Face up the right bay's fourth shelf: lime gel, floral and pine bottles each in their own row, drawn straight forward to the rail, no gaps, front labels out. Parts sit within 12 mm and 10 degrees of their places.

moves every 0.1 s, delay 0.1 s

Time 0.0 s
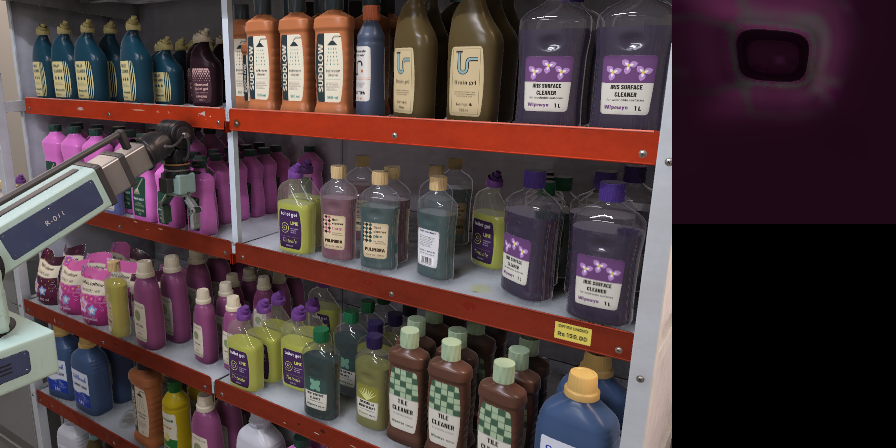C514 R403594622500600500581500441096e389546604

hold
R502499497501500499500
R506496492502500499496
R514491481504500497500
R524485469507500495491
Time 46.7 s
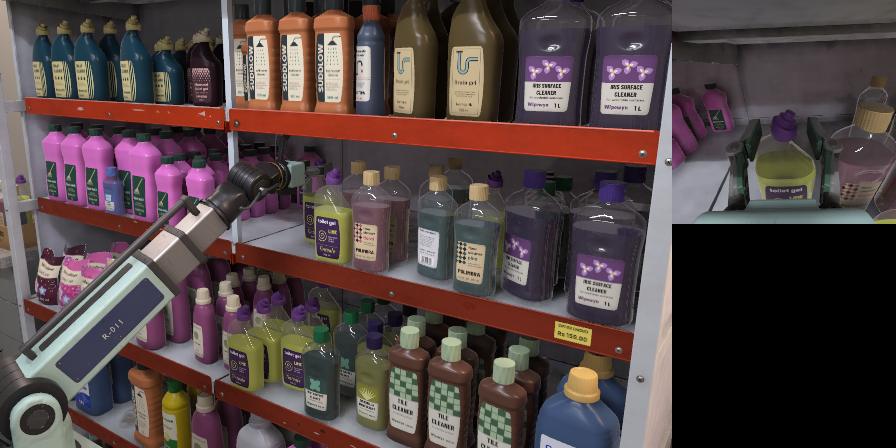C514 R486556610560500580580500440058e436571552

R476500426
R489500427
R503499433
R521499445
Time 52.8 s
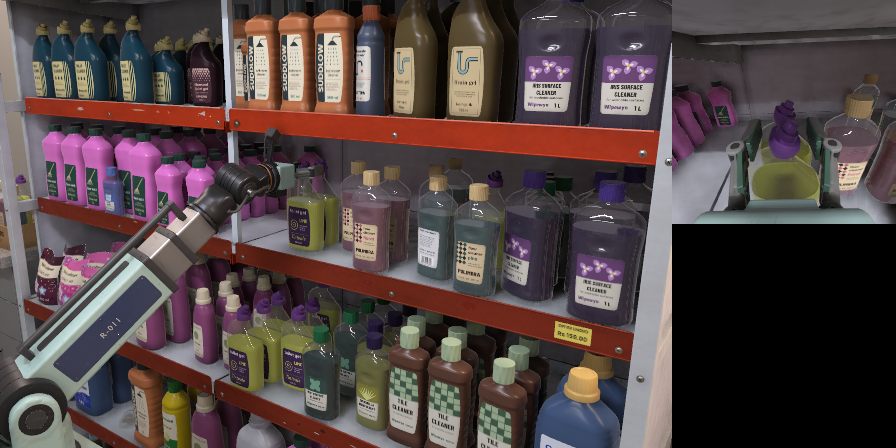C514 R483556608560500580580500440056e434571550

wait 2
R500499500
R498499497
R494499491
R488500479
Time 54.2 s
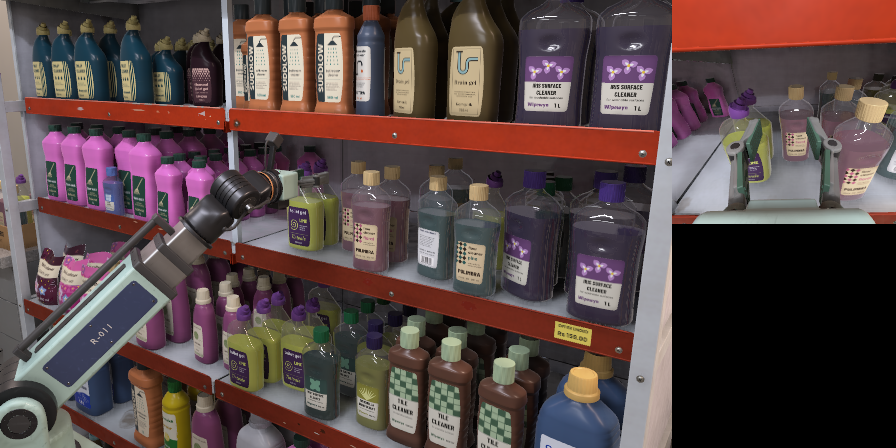C514 R492555572558500581581500442056e441571520

R558498456
R548498467
R535498478
R521499487
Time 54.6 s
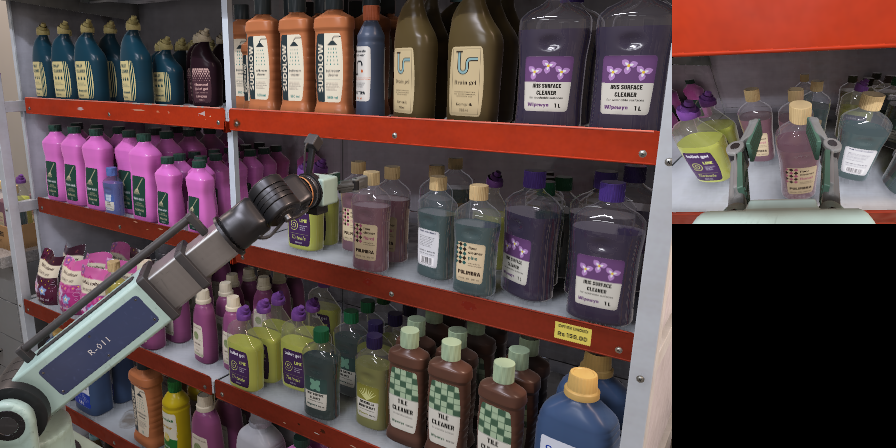C514 R510554559558500581581500442056e457569510

R510499494
hold
hold
hold
R505500507
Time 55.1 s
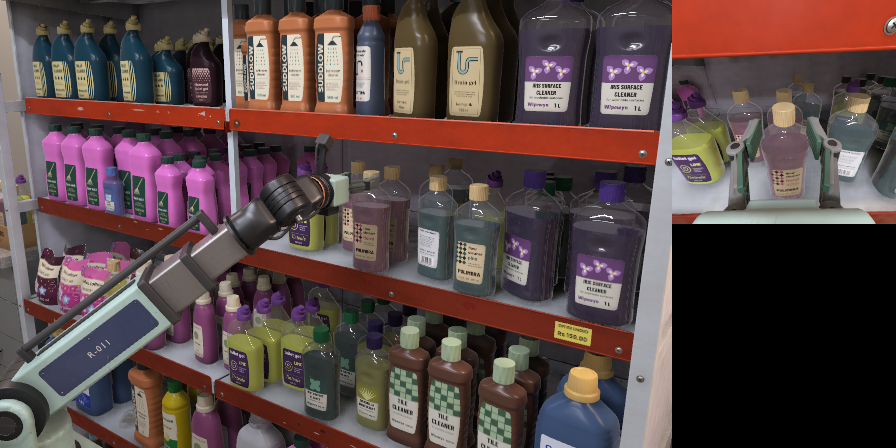C514 R512554557559500581581500441056e459569509

R510500514
R516500522
R519500526
R517500524
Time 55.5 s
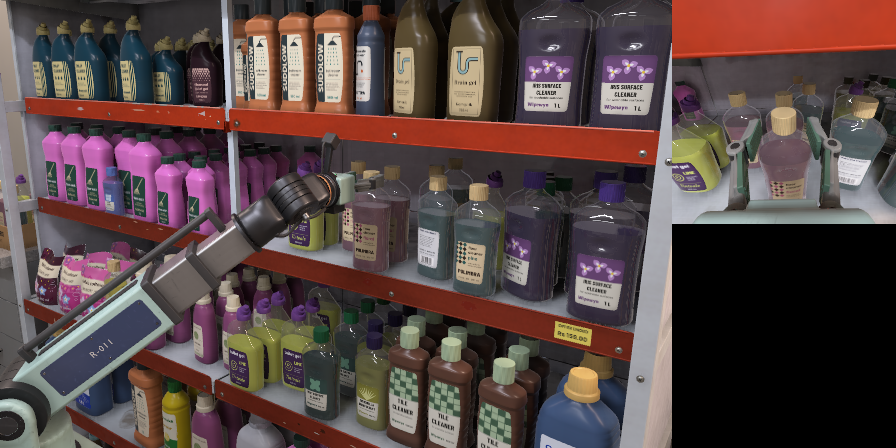C514 R517554564559500581581500441056e463568514

R514500519
R508500511
hold
hold
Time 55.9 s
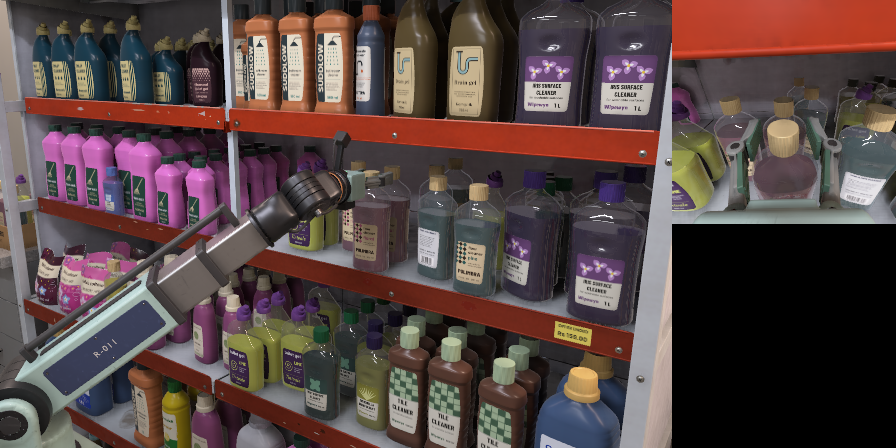C514 R521554569559500581581500441057e467568518

R499500500500500500460
R500500500500500500460
R500500500500500500460
R500500500500500500460
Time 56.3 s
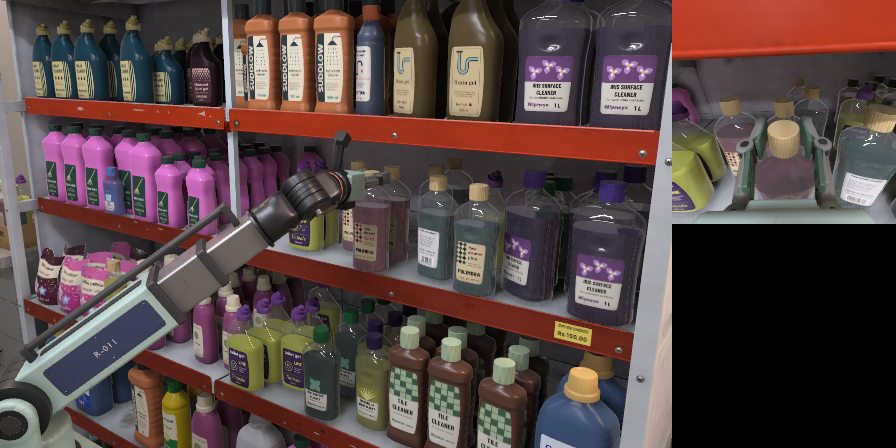C514 R521554569559500581581500441033e467568518

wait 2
R500499500
R500493500
R500487500
R500486500
hold
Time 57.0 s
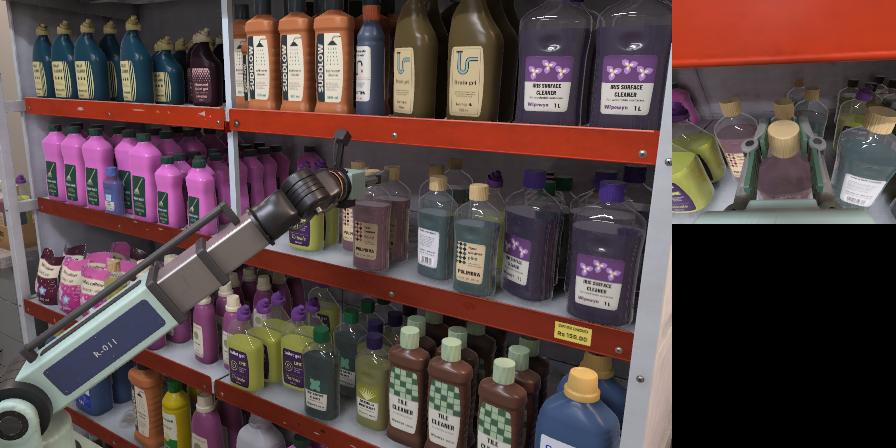C514 R521552569559500581581500441032e467565518

R500495500
hold
hold
hold
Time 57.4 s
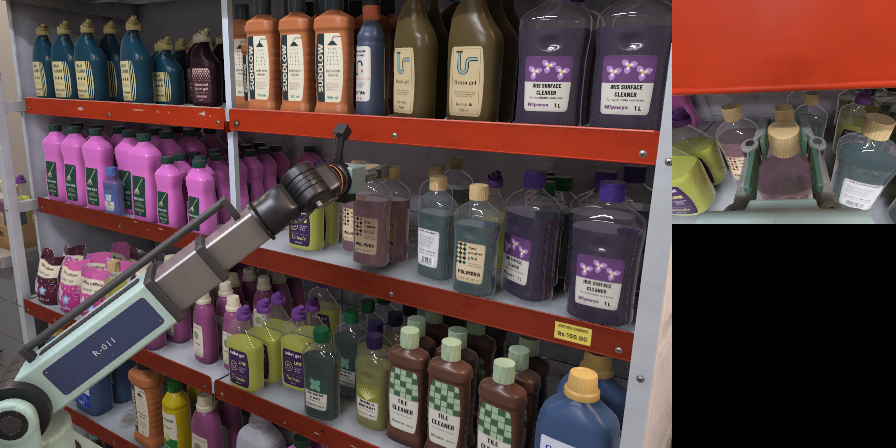C514 R521550569559500581581500441032e467564518

hold
R496499504500501500500
R491499509
R481499519500502500500
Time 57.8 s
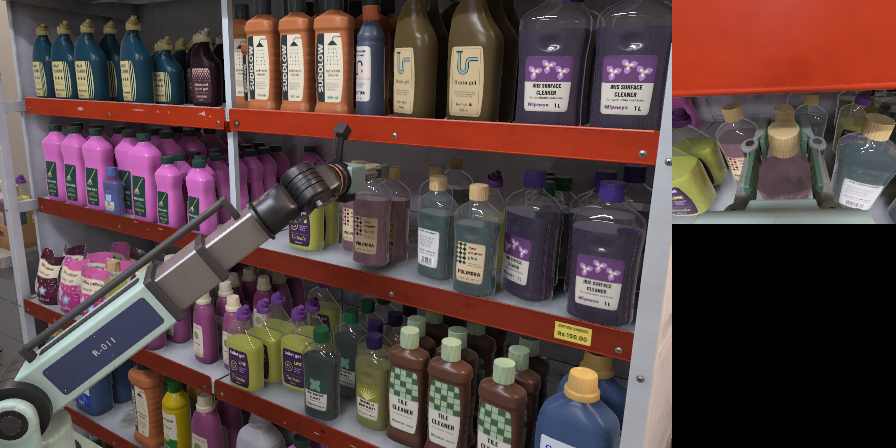C514 R520550569559500581581500441032e466564519

R474499528500503500500
R471499536500504500500
R473499540
R479499537500503500500
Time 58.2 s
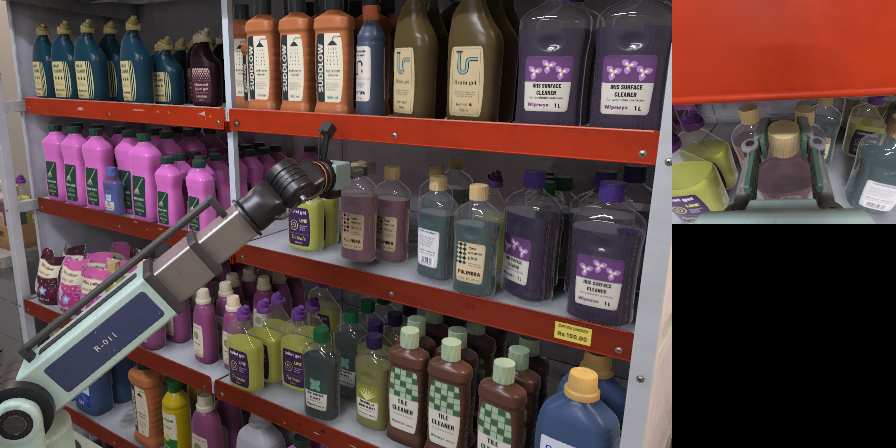C514 R512550579562500578578500438032e456565530

R485499532
R491502523
R495505515500501500500
R498509508
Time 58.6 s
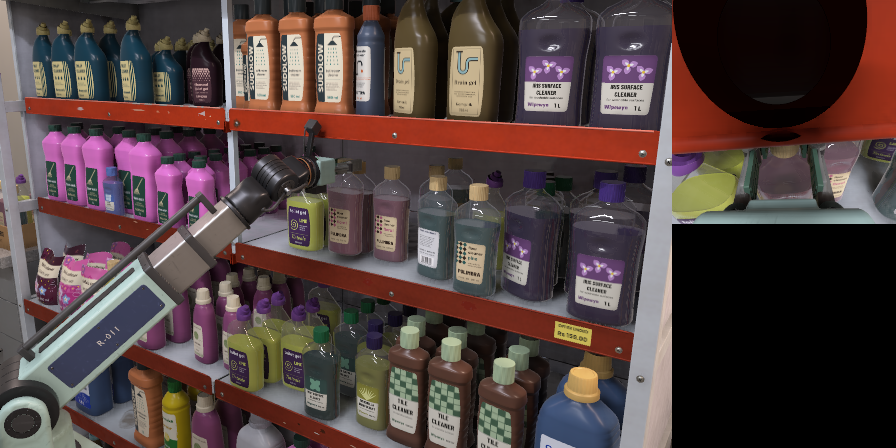C514 R507551590564500577577500436032e452566538

R499510503
R500508500
hold
hold
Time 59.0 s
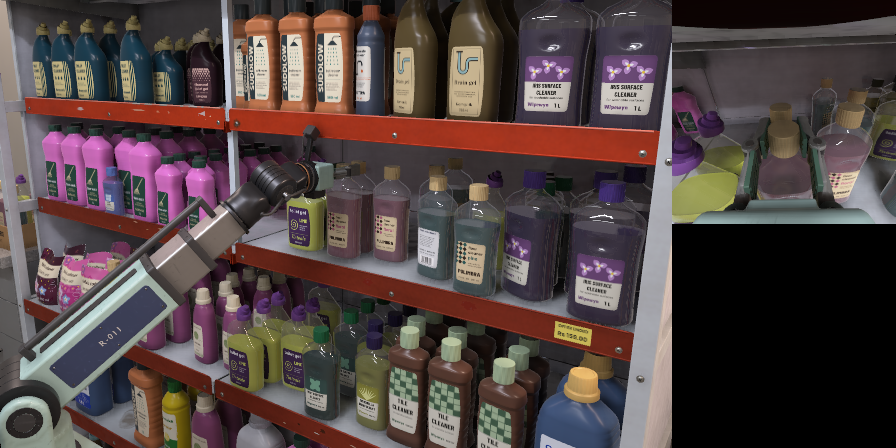C514 R506554591564500577577500436032e452568539

R500501500
hold
R500499500
hold
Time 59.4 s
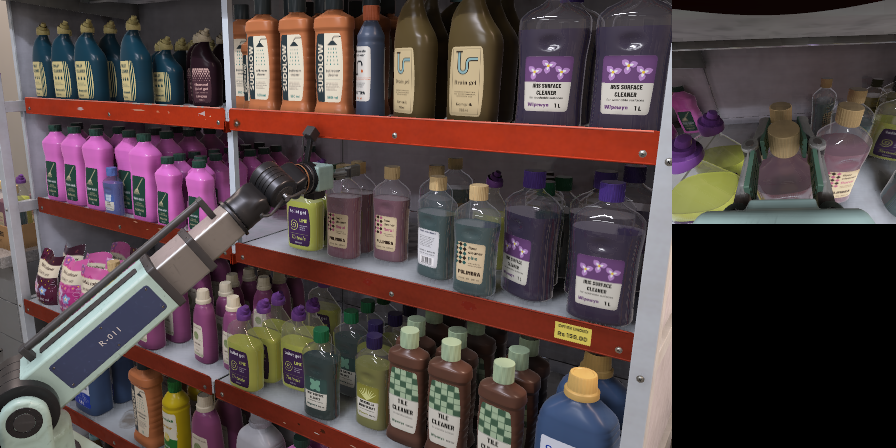C514 R506554591564500577577500436032e452568539

hold
hold
hold
hold
